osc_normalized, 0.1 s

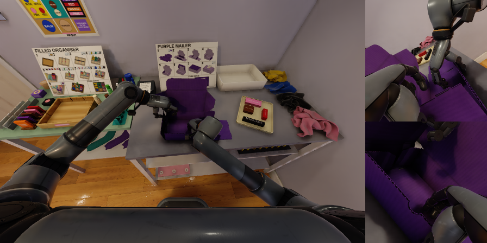R 474 -57 19, -3 2 -100, 97 25 -2, 61, tips 17 7 123, 27 88 124, 6 82 123, -16 80 121. L 526 77 113, 4 -23 -97, -15 96 -23, 31, tips 17 -13 108, 27 -77 109, 6 -44 75, -13 -41 66. Base. Head 0 53. Camera 122 0 590, 61 0 -79, 0 -100 0

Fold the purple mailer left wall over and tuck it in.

[0.000, 0.000, 0.000, 0.000, 0.000, 0.000, -0.24, 0.000, 0.000, 0.000, 0.000, 0.000, 0.000, 0.000, 0.000, 0.000, 0.000, 0.000, 0.000, 0.001, -0.036, -0.037, 0.000, 0.000, 0.000, 0.38, 0.000, 0.000, 0.000, 0.000, 0.000, 0.000, 0.000, 0.000, 0.000, 0.000, 0.000, 0.000, 0.000, 0.000, 0.000, 0.000, 0.000]
